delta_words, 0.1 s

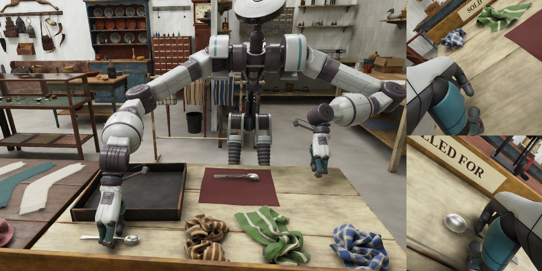R -281 604 670, 0 100 1, -10 1 -99, 9, tips 24 37 133, 26 79 134, 9 54 93. L 463 568 1001, 1 100 0, 11 0 99, 13, tips 24 -35 134, 26 -82 135, 8 -54 93. Base. Camera 1402, -1 36 93, 100 2 0

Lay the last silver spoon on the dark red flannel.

R down 4 tipaway 0 close 1t500502500i500500501m500500501 L right 0 open 1t500500500i500500500m500500500 B500500500
